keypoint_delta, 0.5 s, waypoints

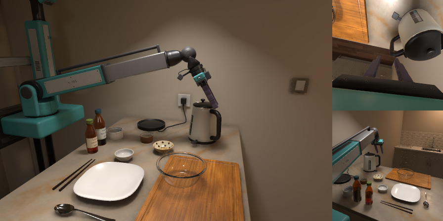R 233 260 988, 48 86 -16, 22 5 97, 52. Camera 488, 0 28 96, 100 0 0

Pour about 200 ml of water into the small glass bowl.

R483519455533505563454507559
